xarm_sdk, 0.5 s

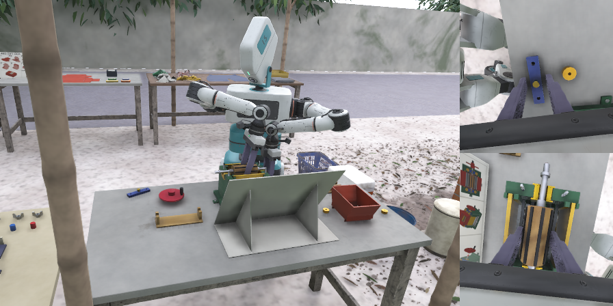R 458 -40 147, 8 -19 -98, -93 -36 0, 54. L 251 76 19, 0 0 -100, 91 41 0, 39. Base. Camera 1764 -42 748, -93 -5 -37, -7 100 5
right.set_servo_cartesian([458.3, -40.4, 147.4, -179.9, -11.9, -69.2])
right.set_gripper_position(359)
left.set_servo_cartesian([251.3, 76.1, 19.4, -179.8, -0.1, 114.2])
left.set_gripper_position(259)
base.move(0.0, 0.0, 0.0)

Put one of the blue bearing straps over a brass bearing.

right.set_servo_cartesian([457.4, -40.5, 135.4, -179.9, -11.9, -69.1])
right.set_gripper_position(439)
left.set_servo_cartesian([250.9, 76.0, 15.2, -179.7, 0.0, 114.1])
left.set_gripper_position(0)
